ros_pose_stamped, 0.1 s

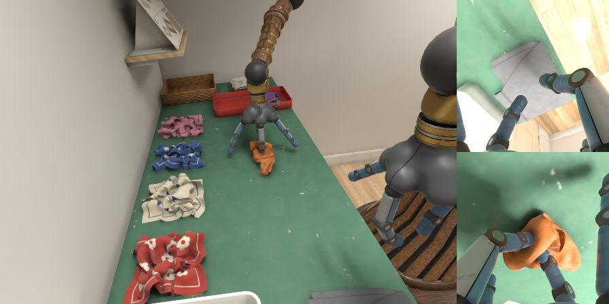R 654 -92 38, 1 13 -99, 9 99 13, 5, tips 0 -12 177, 129 0 171, 0 12 176, -116 0 177. L 502 556 238, 0 0 -100, -97 -24 0, 35, tips 0 27 179, 146 0 157, 0 -27 179, -146 0 158. Base. Camera 788 893 644, -1 -85 -52, -99 7 -10
right_pose: {position: {x: 0.6539, y: -0.0915, z: 0.0381}, orientation: {x: 0.043, y: 0.997, z: 0.063, w: 0.003}}
right_gripper: {position: 0.0049}
right_thumb: {thumb_x: 0.0000, thumb_y: -0.0123, thumb_z: 0.1766}
right_index: {index_x: 0.1288, index_y: -0.0001, index_z: 0.1713}
right_middle: {middle_x: 0.0004, middle_y: 0.0122, middle_z: 0.1758}
right_ring: {ring_x: -0.1159, ring_y: -0.0001, ring_z: 0.1773}
left_pose: {position: {x: 0.5025, y: 0.5557, z: 0.2378}, orientation: {x: 0.789, y: -0.615, z: 0.000, w: 0.000}}
left_gripper: {position: 0.0348}
left_thumb: {thumb_x: 0.0000, thumb_y: 0.0273, thumb_z: 0.1787}
left_index: {index_x: 0.1462, index_y: 0.0000, index_z: 0.1574}
left_middle: {middle_x: -0.0001, middle_y: -0.0270, middle_z: 0.1786}
left_ring: {ring_x: -0.1458, ring_y: 0.0002, ring_z: 0.1576}
base: {forward: 0.0000, left: 0.0000, turn_left: 0.000}

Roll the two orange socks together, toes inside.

right_pose: {position: {x: 0.6544, y: -0.0883, z: 0.0462}, orientation: {x: 0.038, y: 0.999, z: 0.001, w: 0.001}}
right_gripper: {position: 0.0000}
right_thumb: {thumb_x: 0.0000, thumb_y: 0.0031, thumb_z: 0.1664}
right_index: {index_x: 0.1295, index_y: -0.0001, index_z: 0.1703}
right_middle: {middle_x: 0.0001, middle_y: -0.0103, middle_z: 0.1608}
right_ring: {ring_x: -0.1156, ring_y: 0.0000, ring_z: 0.1774}
left_pose: {position: {x: 0.5024, y: 0.5556, z: 0.2379}, orientation: {x: 0.789, y: -0.615, z: 0.000, w: 0.000}}
left_gripper: {position: 0.0349}
left_thumb: {thumb_x: 0.0000, thumb_y: 0.0275, thumb_z: 0.1785}
left_index: {index_x: 0.1459, index_y: 0.0000, index_z: 0.1575}
left_middle: {middle_x: -0.0004, middle_y: -0.0271, middle_z: 0.1788}
left_ring: {ring_x: -0.1455, ring_y: 0.0002, ring_z: 0.1576}
base: {forward: 0.0000, left: 0.0001, turn_left: 0.000}
